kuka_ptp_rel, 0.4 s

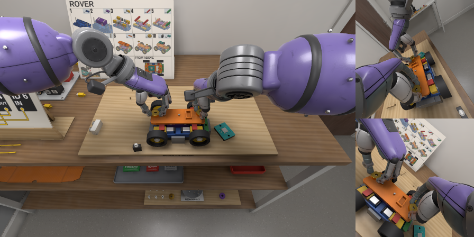R joints 116 42 -94 122 48 -75 76, 501 -66 904, 0 0 -100, 98 19 0, 17, tips 15 29 124, 24 61 125, 6 62 125, -10 42 56. L joints 118 46 -94 103 102 -50 -26, 499 64 904, 1 1 -100, -21 98 0, 17, tips 16 -29 124, 24 -60 126, 7 -60 126, -10 -43 55. Torso joints 380. Base. Head 0 50. Camera 178 0 1255, 64 0 -77, 0 -100 0

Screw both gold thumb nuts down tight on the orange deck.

R: PTP_REL {A1 -0.84, A2 -8.28, A3 1.29, A4 -2.63, A5 0.39, A6 -19.40, A7 24.23}
R: GRIP(2.7)
R: SET_thumb({thumb_x -1.7, thumb_y -12.6, thumb_z 4.8})
R: SET_index({index_x 1.8, index_y 6.4, index_z 2.8})
R: SET_middle({middle_x 0.3, middle_y 5.9, middle_z 2.0})
R: SET_ring({ring_x 0.0, ring_y 1.0, ring_z 0.1})
L: PTP_REL {A1 -3.08, A2 -6.95, A3 5.62, A4 -12.42, A5 11.59, A6 -17.05, A7 -30.08}
L: GRIP(2.6)
L: SET_thumb({thumb_x 1.4, thumb_y 11.1, thumb_z 3.2})
L: SET_index({index_x 1.4, index_y -6.9, index_z 2.4})
L: SET_middle({middle_x 0.5, middle_y -5.7, middle_z 3.6})
